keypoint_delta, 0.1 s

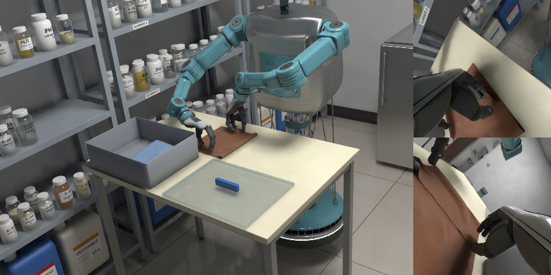R -103 924 1803, 17 91 -39, 75 -37 -54, 26, tips 15 27 124, 21 68 125, 4 68 125. L 39 924 1949, 14 91 -40, 76 -35 -54, 29, tips 15 -25 124, 21 -69 126, 4 -69 125. Base. Camera 953, -5 44 90, 99 12 0

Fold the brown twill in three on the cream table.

R492490504494503510501502504t500498500i500501500m500501500 L492489507501502501494503508t500500500i500500500m500499501 B500500500
